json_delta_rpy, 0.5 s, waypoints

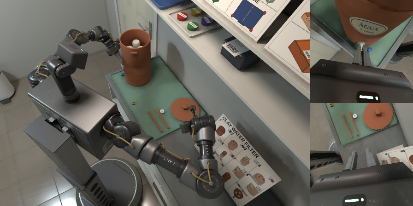R 367 -412 258, 30 40 -87, 81 -59 0, 26. L 686 300 117, 3 -64 -77, -100 -4 0, 4. Base. Camera -237 -600 1317, 49 32 -81, 55 -83 1

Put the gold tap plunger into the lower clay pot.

{"right": {"position": {"x": -0.2, "y": 0.3, "z": 0.2}}, "left": {"position": {"x": -0.8, "y": -0.5, "z": -6.0}, "grip": 0.00}}
